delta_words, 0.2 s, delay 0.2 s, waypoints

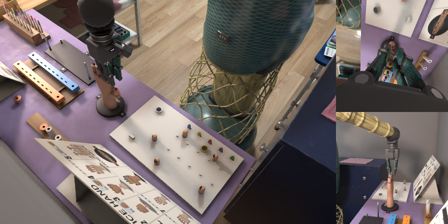R -162 597 554, 0 100 0, -66 0 -75, 17. Camera 1628, 2 82 57, 100 -2 0

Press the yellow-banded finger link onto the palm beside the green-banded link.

R down 13 close 17
